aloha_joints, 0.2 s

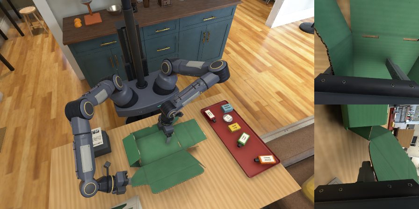R joints 17 56 -5 59 44 79 -38, 613 -205 79, 10 87 -49, -9 50 86, 0. L joints 15 60 57 110 -72 62 -9, 400 0 15, 3 -17 -99, 100 1 2, 98. Torso joints 429. Base. Camera 849 -153 901, -60 17 -78, 35 93 -6
[0.262, 1.052, 1.002, 1.924, -1.248, 1.089, -0.161, 0.89, 0.302, 0.976, -0.081, 1.033, 0.775, 1.383, -0.662, 0.00, 0.429, 0.000, 0.000, 0.000]

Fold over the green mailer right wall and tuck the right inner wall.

[0.268, 1.070, 0.992, 1.909, -1.240, 1.089, -0.172, 0.85, 0.300, 0.907, -0.080, 1.116, 0.772, 1.371, -0.673, 0.00, 0.428, 0.000, 0.000, 0.000]
